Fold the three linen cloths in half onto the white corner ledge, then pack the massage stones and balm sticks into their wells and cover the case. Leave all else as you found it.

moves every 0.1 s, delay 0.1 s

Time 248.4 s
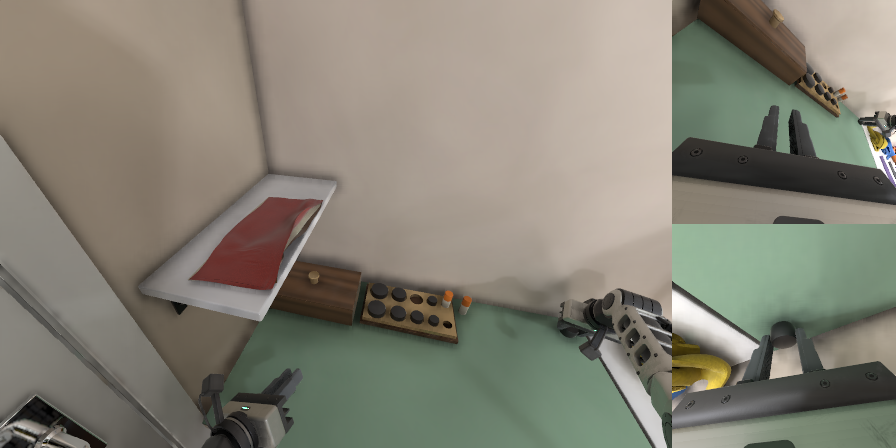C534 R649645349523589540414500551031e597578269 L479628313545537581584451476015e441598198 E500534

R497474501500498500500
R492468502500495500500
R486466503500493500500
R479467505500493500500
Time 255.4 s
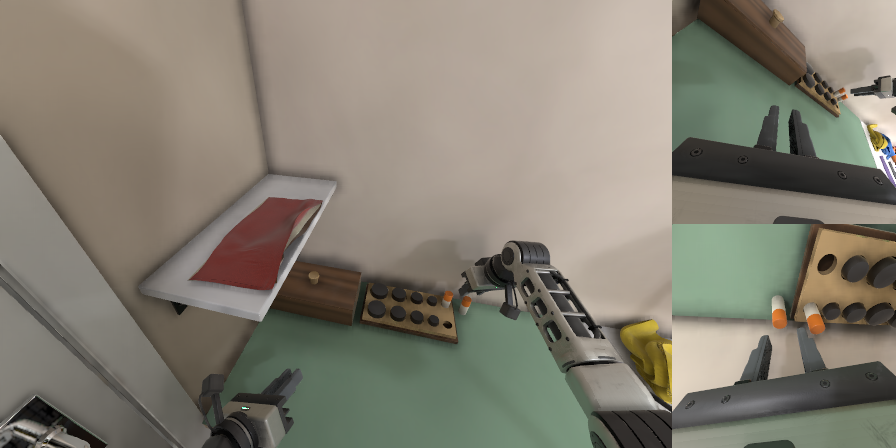C534 R587632365496591540401501490033e583587271 L479628313545537581584451476015e441598198 E500534

R500518500
R501519500
R502517499
R501513499
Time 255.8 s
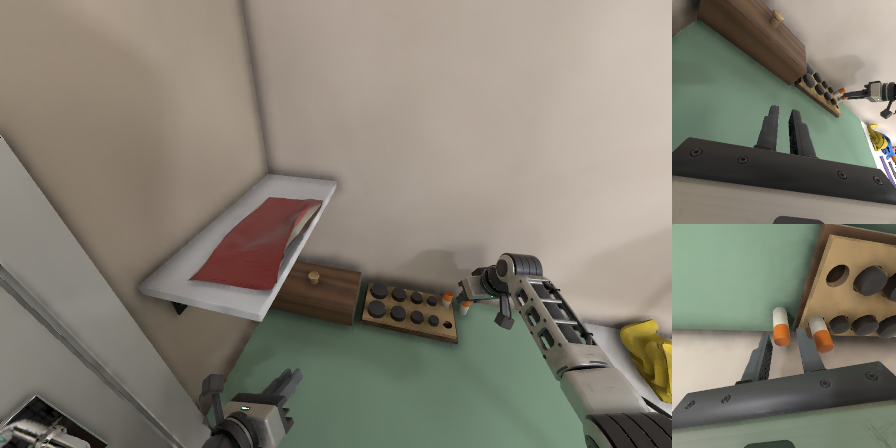C534 R587639364496591540401501489033e582588270 L479628313545537581584451476015e441598198 E500534

R500507500
hold
hold
R500500500500500500496
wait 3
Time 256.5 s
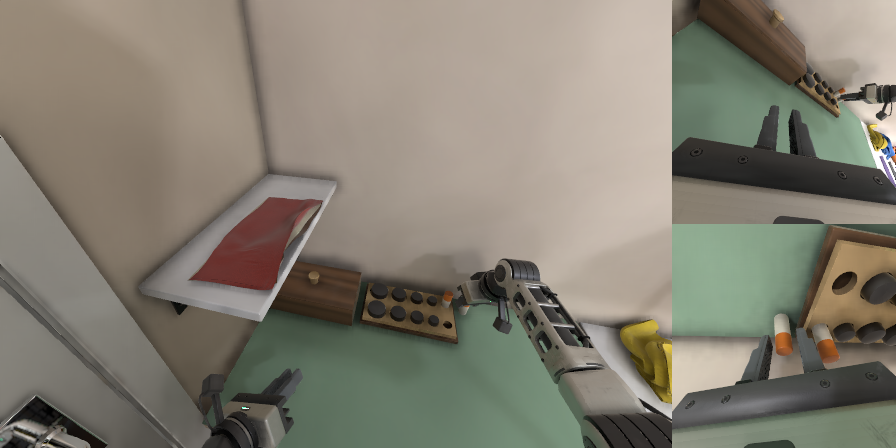C534 R587641365496591541401501489033e582588271 L479628313545537581584451476015e441598198 E500534

hold
R500500500500500500496
hold
R500500500500500500496
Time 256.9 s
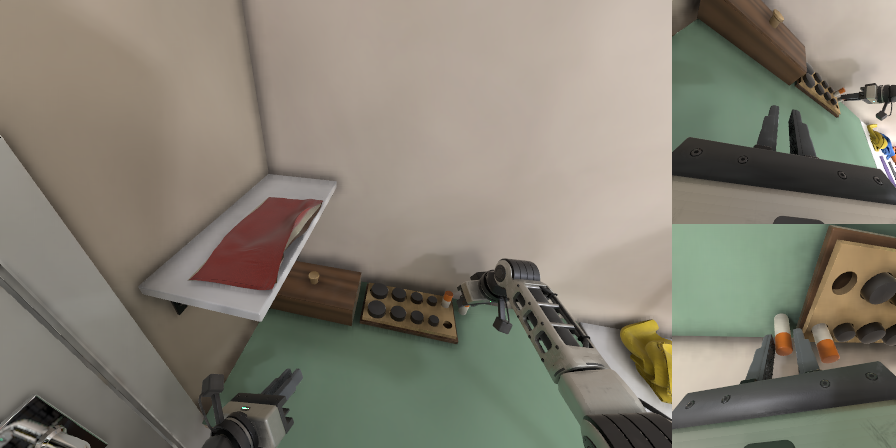C534 R587641365496591541401501489026e582588271 L479628313545537581584451476015e441598198 E500534

hold
R500500500500500500496
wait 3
R500500500500500500496
hold
hold
R500495500
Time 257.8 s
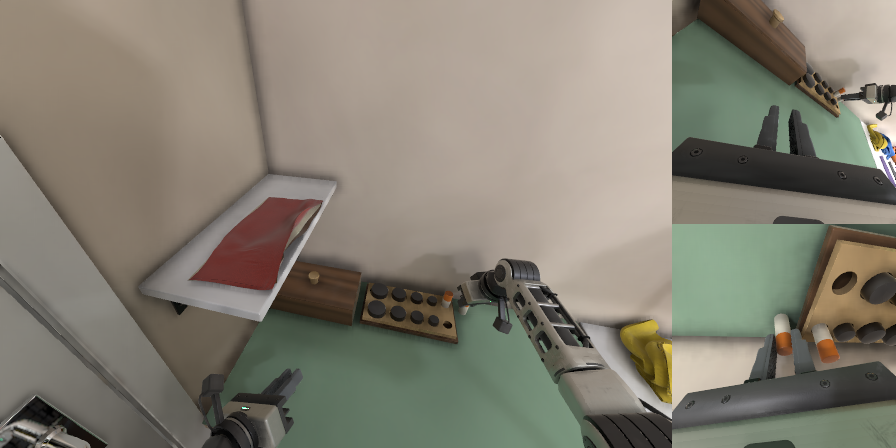C534 R587641365496591541401501489020e582588271 L479628313545537581584451476015e441598198 E500534

R500490500
R500486500
R500484498
R496484494
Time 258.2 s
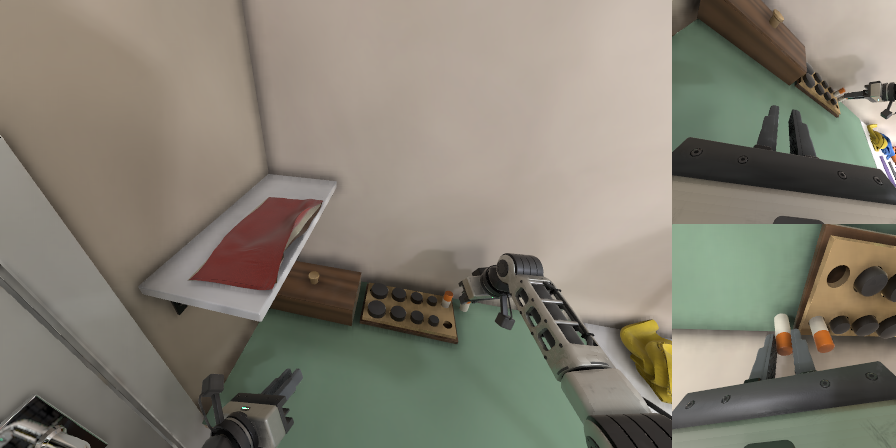C534 R587635364497591541401501489020e583587270 L479628313545537581584451476015e441598198 E500534

R492487489
R489490486
R487493484
R486497485
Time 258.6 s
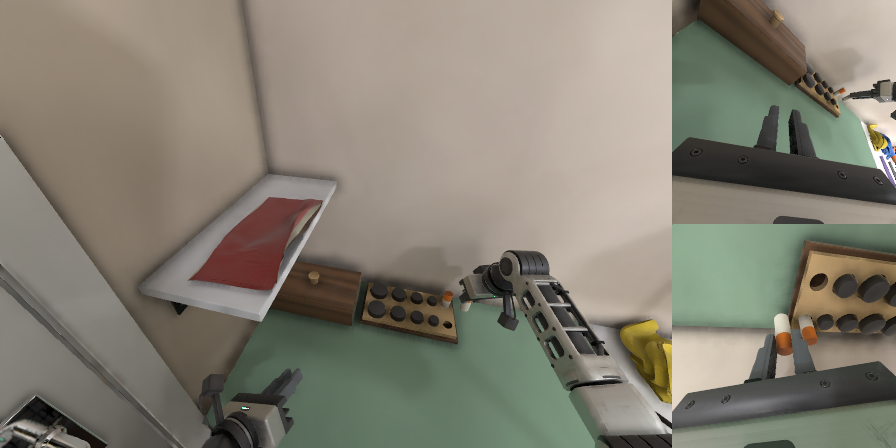C534 R583630358497591541401501490020e583591265 L479628313545537581584451476015e441598198 E500534

R485499487500499501500
R484500488
R483501489499500501500
R482502491
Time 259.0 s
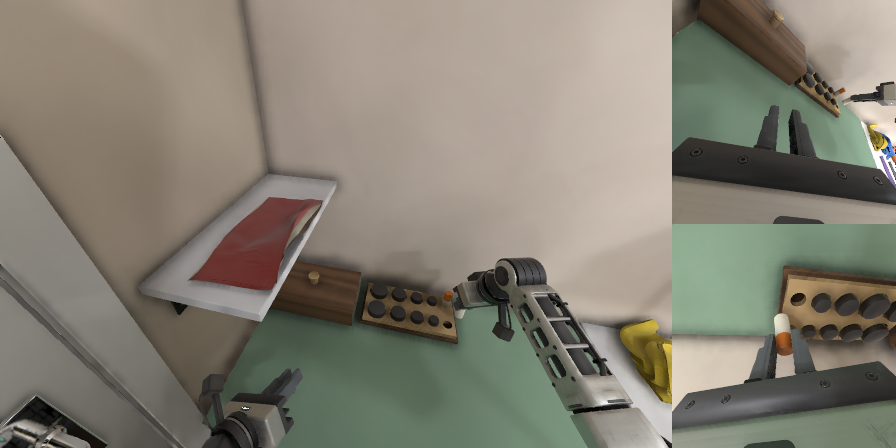C534 R576630353495591540401500489020e582594260 L479628313545537581584451476015e441598198 E500534

R483504492
R489506494
R494508496
R498505499
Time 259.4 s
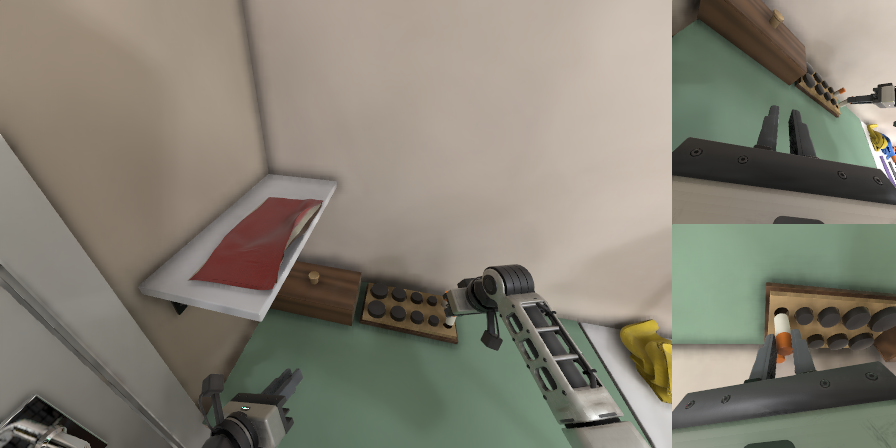C534 R571632350495592540401500489020e580595258 L479628313545537581584451476015e441598198 E500534

hold
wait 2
R501501500
R501503501
R501504501
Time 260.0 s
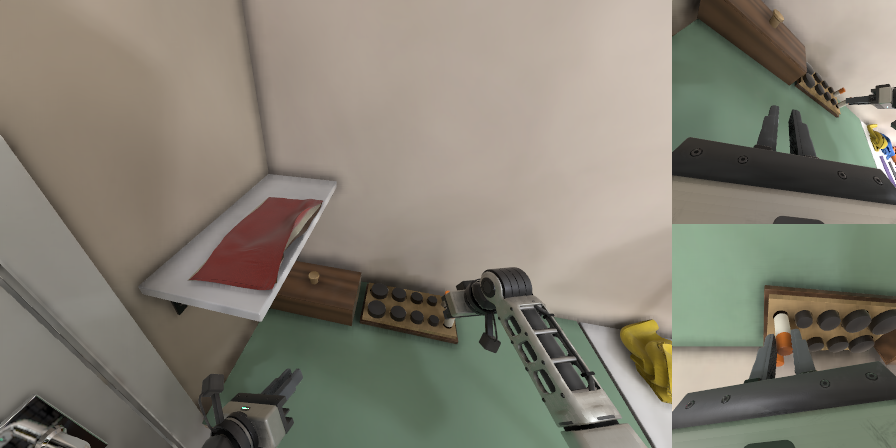C534 R571634350495592540401500489020e580596258 L479628313545537581584451476015e441598198 E500534

R500505501
R500505500
R500505500
R500504500
